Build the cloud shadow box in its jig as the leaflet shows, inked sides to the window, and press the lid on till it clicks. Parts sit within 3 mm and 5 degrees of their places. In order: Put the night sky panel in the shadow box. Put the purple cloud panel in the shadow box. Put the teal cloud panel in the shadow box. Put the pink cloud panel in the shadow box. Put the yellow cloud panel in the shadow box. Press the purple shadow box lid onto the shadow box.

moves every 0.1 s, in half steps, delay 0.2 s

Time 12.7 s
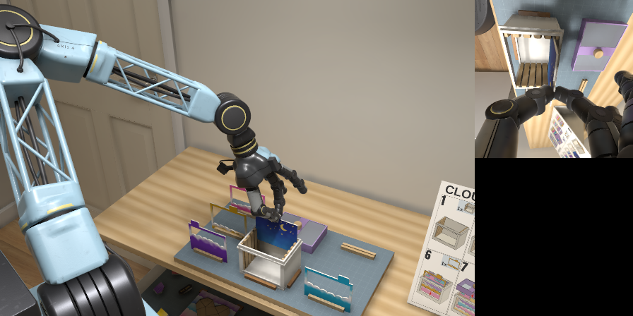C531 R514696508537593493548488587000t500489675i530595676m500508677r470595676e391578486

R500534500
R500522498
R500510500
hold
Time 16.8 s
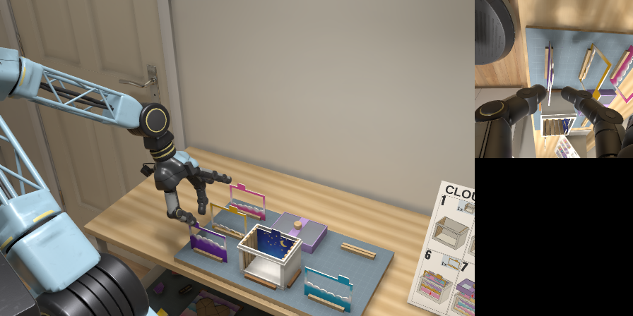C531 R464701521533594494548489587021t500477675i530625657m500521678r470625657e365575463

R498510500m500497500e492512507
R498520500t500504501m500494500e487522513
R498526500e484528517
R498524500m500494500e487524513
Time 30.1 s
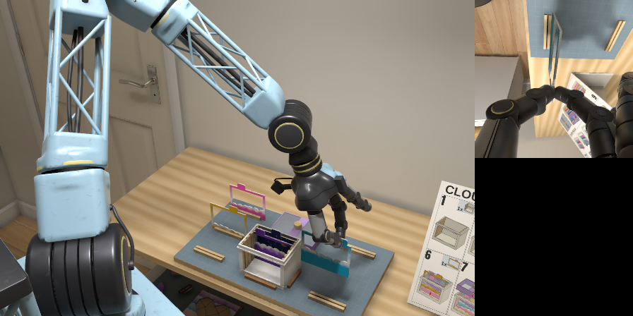C531 R544678474536593493548488587000t500490675i530604673m500509677r470604673e426542482

R420494575501500504500e407528504
R418504576501500504500e418528502
R423512569501500504500e430526503
R436518558501500504500e448522503
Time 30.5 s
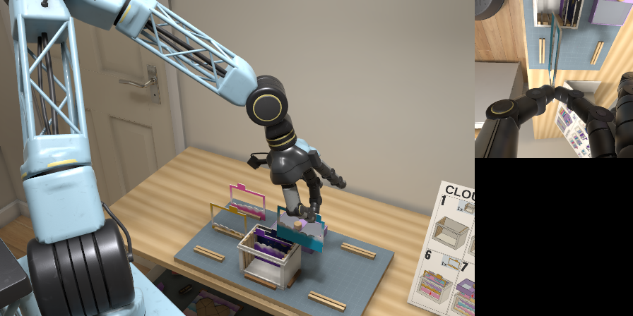C531 R527674489533594494548488587000t500490675i530604673m500509677r470604673e407547482

R460530534
R484534515502500502500
R497524503
R500508500
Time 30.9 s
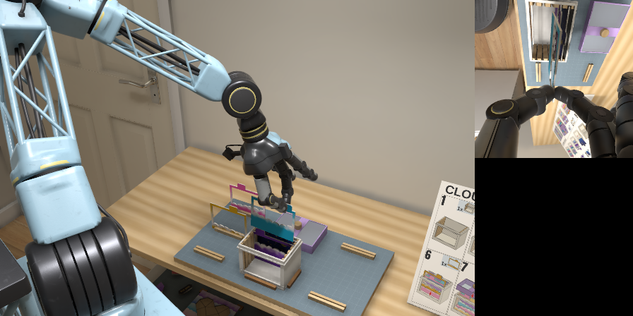C531 R518678497532595494548489587000t500490675i530604673m500509677r470604673e400551484

hold
hold
R500508498502500500500
R500516498504500501500
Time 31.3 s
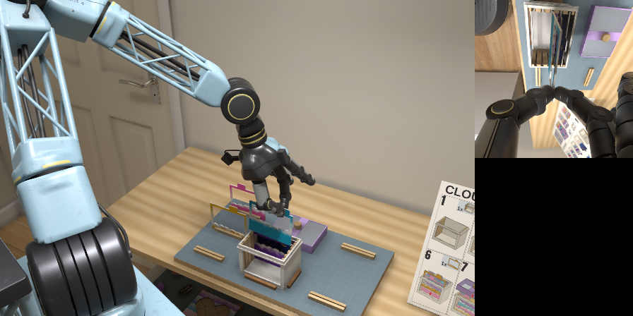C531 R517680497531595495548489587000t500490675i530604673m500509677r470604673e401551484

R500518498
R500514498
R500510498
R505510497
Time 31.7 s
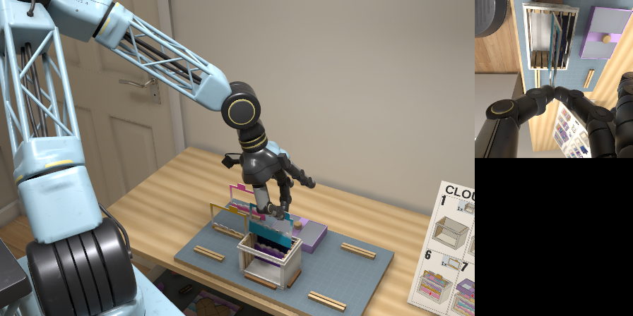C531 R518683497531595496548488587000t500490675i530604673m500509677r470604673e403550485

R505510495
R502514498
R496516501498500498500
R493522505497500493500e487518512
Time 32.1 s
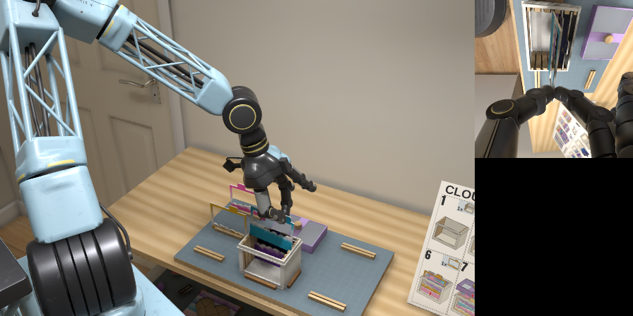C531 R518685497531595496548488587000t500490675i530604673m500509677r470604673e405551486

R490530506495500493500
R493538505495500493500
R495548503
R498550502499500496500
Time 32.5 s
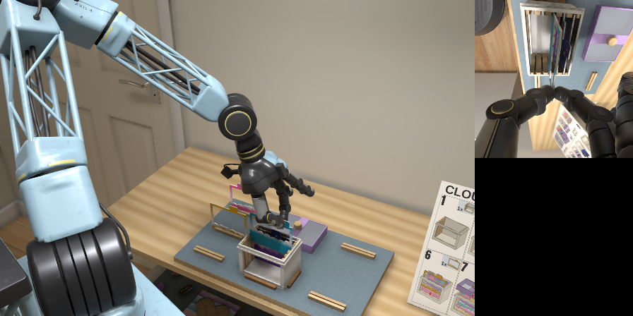C531 R517691498534594494548488587000t500490675i530604673m500509677r470604673e402556490

R498546500
R498540500e528506514
R500532500e529498508
R502522498e523500507
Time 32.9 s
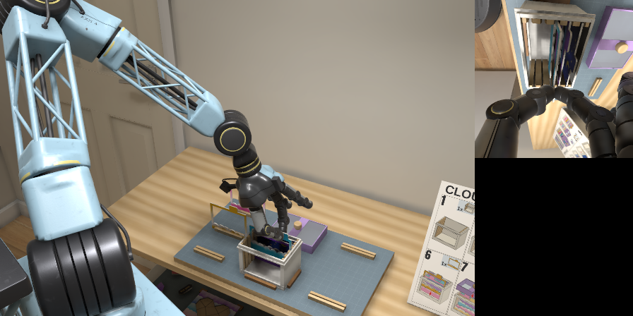C531 R516701498537593493548488587000t500490675i530604673m500509677r470604673e405561494

R500510500e512500503
Re506498499
hold
hold
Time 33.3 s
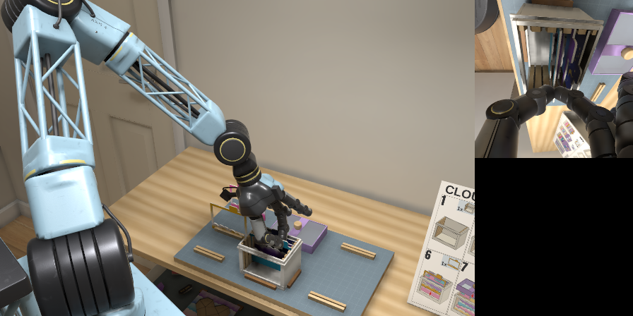C531 R516705498537593493548488587000t500490675i530604673m500509677r470604673e408561495

R500502500t500515493i500503498m500475487r500503498
Rt500505498i500501499m500491497r500501499
R500502500t500499500i500501500m500500501r500501500
R500502500m500501500
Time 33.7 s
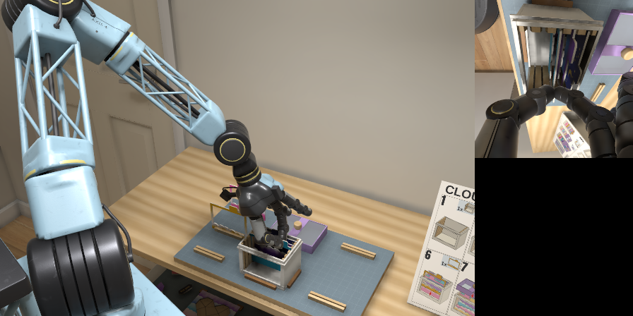C531 R516705498537593493548488587000t500489675i530603674m500509678r470603674e408561495

Rt500499499
Rm500500499
R500492500t500497500i500502499m500503499r500502499
R500484500t500492500i500509494m500507499r500509494
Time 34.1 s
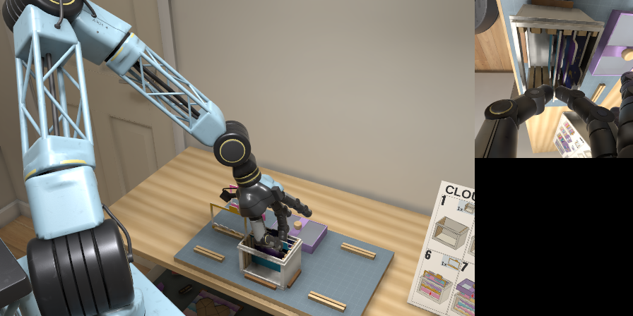C531 R516705498537593493548488587000t500487675i530604673m500511678r470604673e408561496

R500466502t500489501i500513491m500511500r500513491
R495454511t500492501i500508494m500508501r500508494
R485452540i500512490m500504501r500512490
R477462569i500510492r500510492
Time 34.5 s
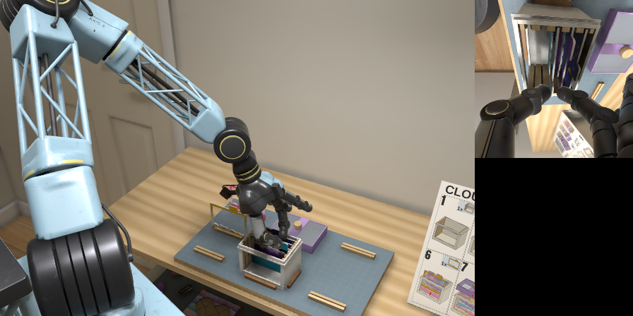C531 R516699499537593493548487587018t500479676i530614666m500520678r470614666e404560493

R470480592i500509492r500509492e437548509
R466496601e446556515
R465502605e455558519
R462504606e461556518
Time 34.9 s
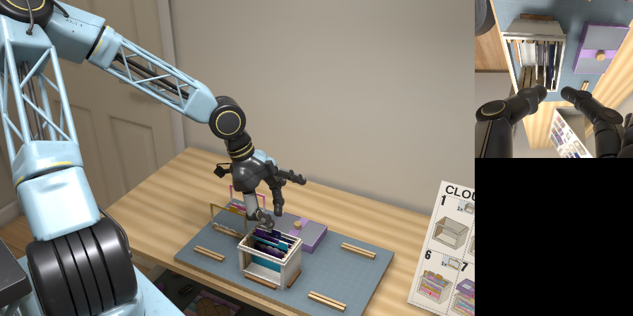C531 R510694516537593493548488587020t500477676i530623658m500521678r470623658e391568494

R462504606i500501499r500501499e469554518
R465504603500500500500e478550518
R465502603
R465502605
